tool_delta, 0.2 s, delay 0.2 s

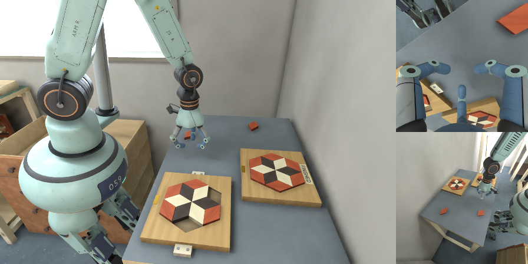R -33 462 662, 1 100 -1, 92 0 40, 48, tips 0 -32 132, 28 16 133, -28 16 133. Base. Camera 509, -1 53 85, 100 2 0

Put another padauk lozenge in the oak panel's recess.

R593532500501501499500t500500500i500500500m500500500 B500500500
